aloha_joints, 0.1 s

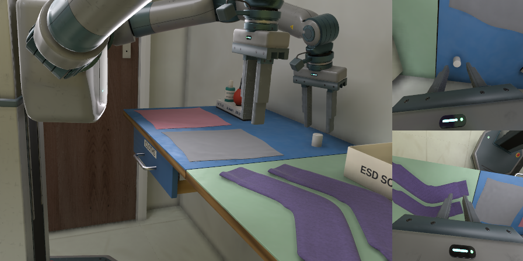R joints 135 58 -121 127 -67 85 -135, 449 -331 961, 0 0 -100, -28 96 0, 32. L joints 107 -3 -111 67 -80 80 -77, 709 -82 880, 20 15 -97, -59 80 0, 55. Torso joints 565. Base. Camera 234 -1080 1139, 13 95 -27, 99 -12 6
[1.859, -0.056, -1.929, 1.161, -1.397, 1.399, -1.338, 0.43, 2.364, 1.021, -2.111, 2.220, -1.177, 1.483, -2.356, 0.25, 0.565, 0.000, 0.000, 0.000]

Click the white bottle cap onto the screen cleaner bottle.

[1.844, -0.056, -1.937, 1.162, -1.408, 1.385, -1.335, 0.43, 2.363, 1.021, -2.111, 2.219, -1.177, 1.483, -2.356, 0.25, 0.564, 0.000, 0.000, 0.000]
